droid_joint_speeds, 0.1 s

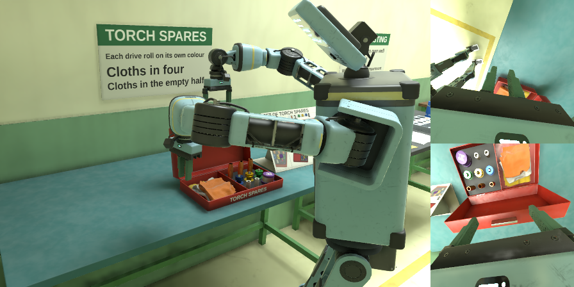R joints 123 31 -113 70 -63 91 -115, 535 -241 336, -5 4 -100, 50 86 1, 110. L joints 106 32 -105 92 -82 80 124, 484 168 194, 0 1 -100, 92 -40 0, 24. Torso joints 520. Base. Camera 22 1104 665, 34 -88 -32, -93 -37 4

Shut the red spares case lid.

[-0.03, -0.05, 0.00, -0.16, 0.02, 0.04, -0.02, 0.00, 0.00, 0.01, 0.00, 0.00, 0.00, 0.00, -0.01, 0.78, 0.000, 0.000, 0.000, 0.00]
